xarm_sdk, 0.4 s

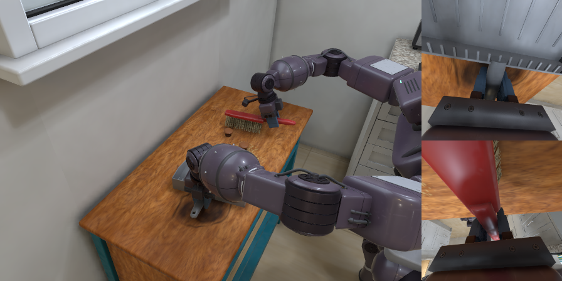R 738 -94 58, -37 -5 -93, 15 -99 0, 22. L 795 366 34, 0 0 -100, -99 -17 0, 22. Camera 468 914 783, 37 -68 -63, -87 -48 0
right.set_servo_cartesian([737.9, -93.9, 58.2, -179.7, 21.7, 8.9])
right.set_gripper_position(197)
left.set_servo_cartesian([795.3, 366.0, 33.7, -179.9, -0.2, -80.3])
left.set_gripper_position(197)

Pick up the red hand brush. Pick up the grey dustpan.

right.set_servo_cartesian([736.2, -67.9, 58.9, -179.5, 21.2, 9.5])
right.set_gripper_position(0)
left.set_servo_cartesian([795.4, 366.1, 33.7, -179.5, 0.3, -80.3])
left.set_gripper_position(3)
